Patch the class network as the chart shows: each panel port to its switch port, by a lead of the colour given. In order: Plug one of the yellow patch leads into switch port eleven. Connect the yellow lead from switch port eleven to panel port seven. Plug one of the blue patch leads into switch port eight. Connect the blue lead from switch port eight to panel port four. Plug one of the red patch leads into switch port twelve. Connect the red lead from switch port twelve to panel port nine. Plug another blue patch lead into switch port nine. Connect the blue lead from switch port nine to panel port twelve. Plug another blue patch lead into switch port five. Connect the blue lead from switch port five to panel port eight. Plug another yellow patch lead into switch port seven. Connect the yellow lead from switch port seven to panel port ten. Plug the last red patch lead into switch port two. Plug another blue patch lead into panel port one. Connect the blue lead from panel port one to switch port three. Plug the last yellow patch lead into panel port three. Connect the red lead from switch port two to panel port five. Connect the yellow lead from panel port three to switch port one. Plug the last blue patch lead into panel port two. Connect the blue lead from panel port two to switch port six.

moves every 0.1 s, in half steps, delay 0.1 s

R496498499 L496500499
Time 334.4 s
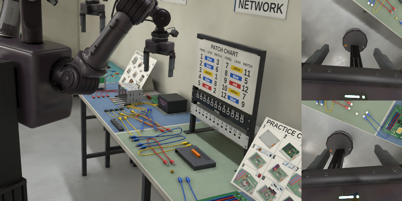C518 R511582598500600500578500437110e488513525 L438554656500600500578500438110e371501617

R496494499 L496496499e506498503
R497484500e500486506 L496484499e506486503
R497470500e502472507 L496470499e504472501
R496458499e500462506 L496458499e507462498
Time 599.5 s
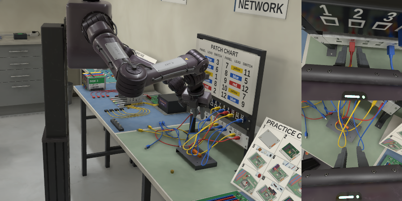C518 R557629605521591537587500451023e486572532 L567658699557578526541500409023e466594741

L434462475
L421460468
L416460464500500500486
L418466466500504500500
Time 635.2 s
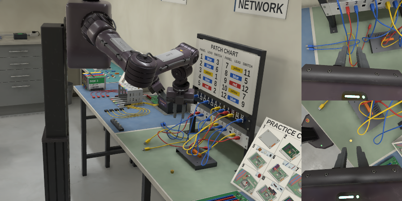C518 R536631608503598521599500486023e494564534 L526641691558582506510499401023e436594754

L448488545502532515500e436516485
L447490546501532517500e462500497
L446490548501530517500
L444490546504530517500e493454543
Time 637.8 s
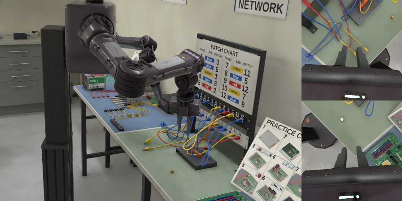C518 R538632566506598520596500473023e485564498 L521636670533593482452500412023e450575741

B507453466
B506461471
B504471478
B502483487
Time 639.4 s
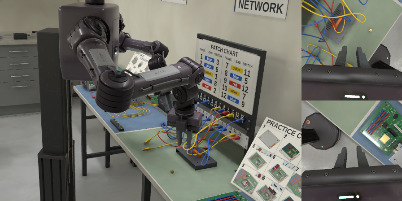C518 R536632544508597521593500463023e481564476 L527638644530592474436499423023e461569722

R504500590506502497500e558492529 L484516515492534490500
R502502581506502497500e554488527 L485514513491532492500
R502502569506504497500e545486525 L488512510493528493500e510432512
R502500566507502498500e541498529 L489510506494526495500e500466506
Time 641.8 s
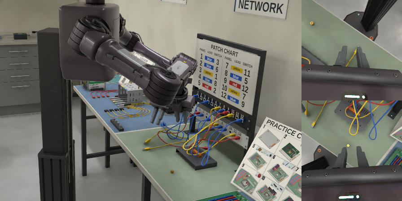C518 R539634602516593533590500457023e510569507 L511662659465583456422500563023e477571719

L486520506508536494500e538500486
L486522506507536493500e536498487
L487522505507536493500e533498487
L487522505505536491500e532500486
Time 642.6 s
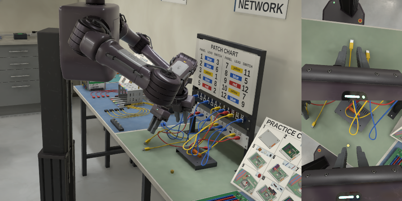C518 R539634602516593533590500457023e510569507 L506676661458589481458500591023e488573713

L493532496
L496514499
hold
L499498499
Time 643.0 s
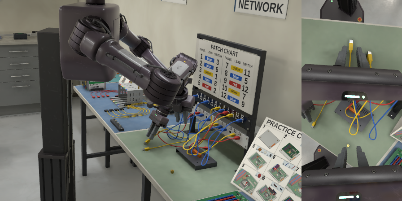C518 R539634602516593533590500457023e510569507 L506681661458589481459500591023e489575711

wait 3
L498498496
R498500496 L498498493
hold
hold
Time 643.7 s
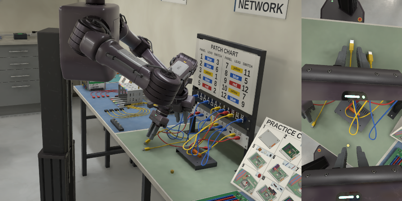C518 R539634602516593533590500457023e510569507 L506681661458589481459500591023e489575711

L497502500
L494516500
L490534499
L489542498501498499500
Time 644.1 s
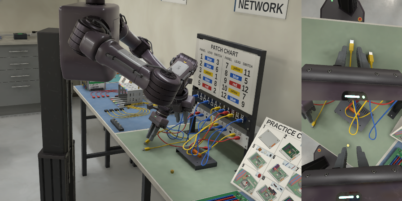C518 R539634602516593533590500457023e510569507 L505685661458589481459500591023e489577710

L491544498
L490540499
L494534497
L499524499
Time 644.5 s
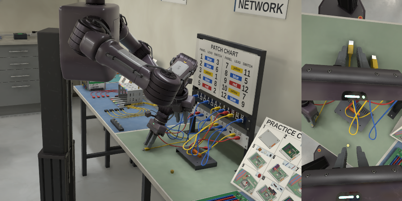C518 R539634602516593533590500457023e510569507 L503694661458589481458500591023e489582707

L499514499
L496506499
hold
hold
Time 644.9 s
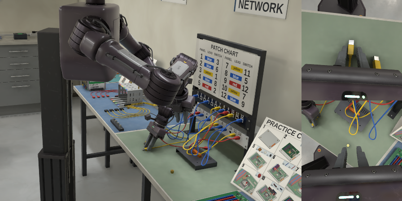C518 R539634602516593533590500457023e510569507 L503696661459589481458500591023e489583706

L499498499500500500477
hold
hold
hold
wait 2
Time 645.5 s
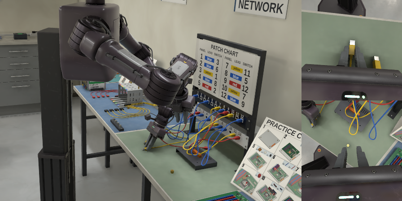C518 R539634602516593533590500457023e510569507 L503696661459589481458500591013e489583706

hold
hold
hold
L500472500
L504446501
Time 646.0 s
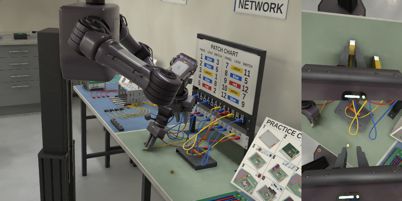C518 R539634602516593533590500457023e510569507 L503694661459589481458500591013e489581707

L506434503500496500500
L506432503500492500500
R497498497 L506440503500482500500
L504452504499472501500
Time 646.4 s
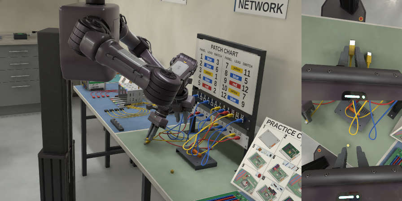C518 R539634602516593533590500457023e510569507 L505680662461589478451500587013e486574713

L504460504499466501500
L504462504500464500500
L504464504500462500500
L506464503499462499500
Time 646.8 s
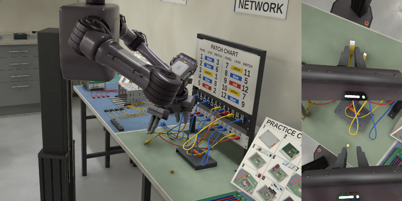C518 R539634602516593533590500457023e510569507 L507672663468589468429499571013e480567719

L506462503499462499500
L504462504500462500500
L506462503499462501500
L504464504499462501500
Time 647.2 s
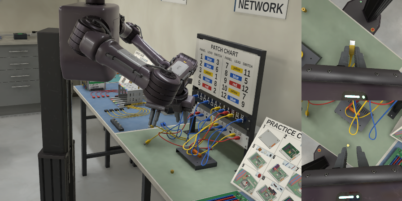C518 R539634602516593533590500457023e510569506 L509663664478589460412500547013e473558724

L504462504499464499500
L504462504499464499500
L506462503500462500500
L506464503500462500500
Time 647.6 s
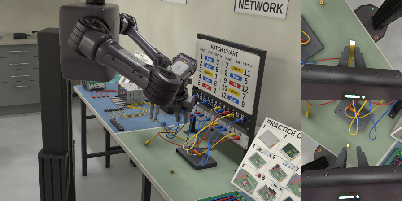C518 R539634602516593533590500457023e510569506 L510655665491589455402500519013e466547727

L504464504500462500500
L504462504500462500500
L506462503500464500500
L506464503499464499500
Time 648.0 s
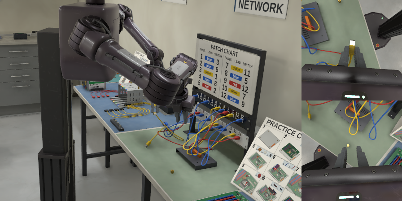C518 R539634602516593533590500457023e510569506 L512647666504589455400499490013e461536728

L504462504499462499500
L503462503500462500500
L504462501500462500500e473468494
L506464503500464500500
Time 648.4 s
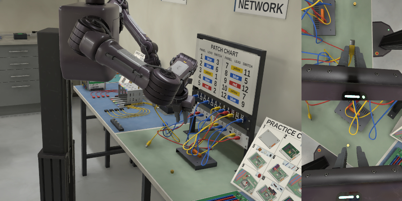C518 R539634602516593533590500457023e510569506 L514639667517589458408499462013e455526727

L509468505500464500500
L513474506500462500500
L523480510500462500500
L530488511500462500500
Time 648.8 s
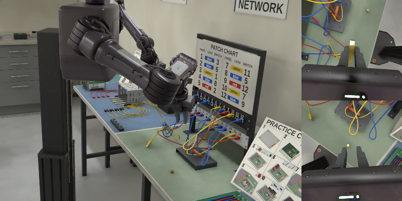C518 R539634601516593533590500457023e510569507 L518634669528589464422499437013e451521725

L533492514500464500500
L535494515501464499500
L535494515501462499500
L536492514500462500500
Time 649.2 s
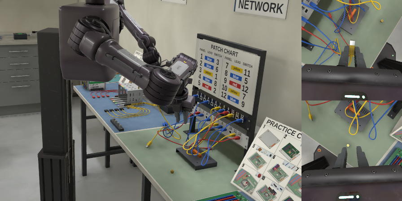C518 R539634602516593533590500457023e510569507 L526633673537589474444500417013e452523726

L536492514500462500500
L535494513501462499500
L536494514501462499500
L535494515500464500500
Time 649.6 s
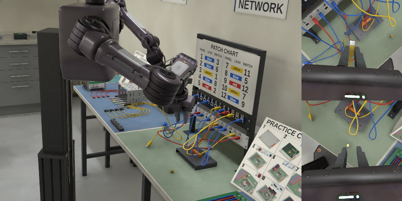C518 R539634602516593533590500457023e510569507 L534632677543589487470500404013e455529727

L536494514500464500500
L535494513500462500500
L536492514500462500500
L536492514500462500500
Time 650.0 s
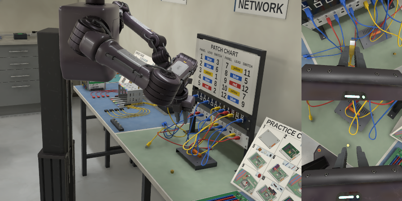C518 R539634602516593533590500457023e510569507 L543631680545589499499500400013e461536728

L535494515500462500500
L535494515501462499500
L536496514501464499500
L537498512500466500500
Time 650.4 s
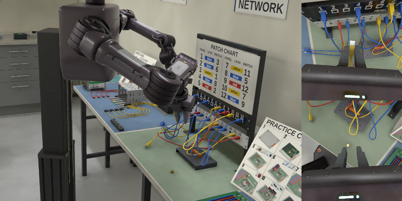C518 R539634602516593533590500457023e510569506 L551630684544589512527500404013e469547727

L538512515500474500500
L540524518500484500500
L539534517500492500500
L539534517
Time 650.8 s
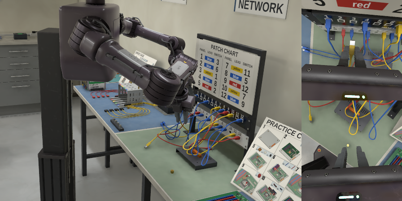C518 R539634601516593533590500457023e510569506 L561635688541589518541500409013e477555724

L533522514
L527508511
L519500506
L511498502e514502494
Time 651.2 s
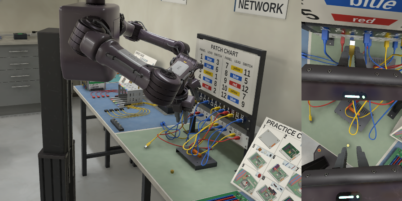C518 R539634602516593533590500457023e510569506 L568639691542589518541500409013e479558722

L504498501
hold
hold
hold
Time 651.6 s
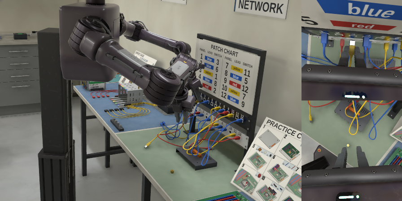C518 R539634602516593533590500457023e510569506 L569639692542589518541500409013e480557722

L497498497498500509500
L500496497494500516500
L501496499492500517500
L501498499494500516500
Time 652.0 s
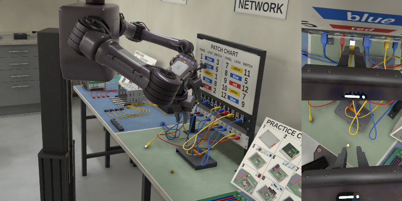C518 R539634602516593533590500457023e510569506 L569639691533593514541500409013e483559721

L499496499496500510500
hold
hold
hold
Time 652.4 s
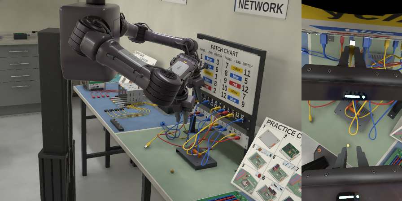C518 R539634602516593533590500457023e510569506 L569639692529595513541500409013e485559720

hold
L501500499
L506500500
L509498502
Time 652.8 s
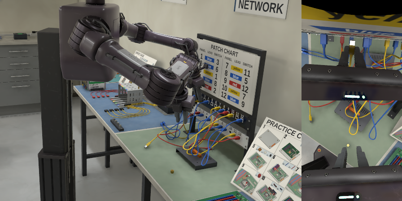C518 R539634602516593533590500457023e510569506 L570639692529595513541500409013e486560719

L510496504
L510496504
L510498504
L513500504
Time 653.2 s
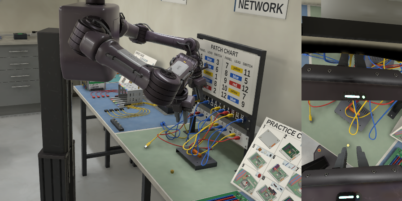C518 R539634601517593533590500457023e510569506 L571639693528595513541500409013e487560718

L514500505
L514500505
hold
hold
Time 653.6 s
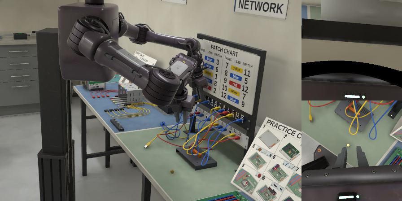C518 R539634601516593533590500457023e510569507 L572639693528595513540500409013e488561718

L509500502
hold
hold
L516496506501498496500
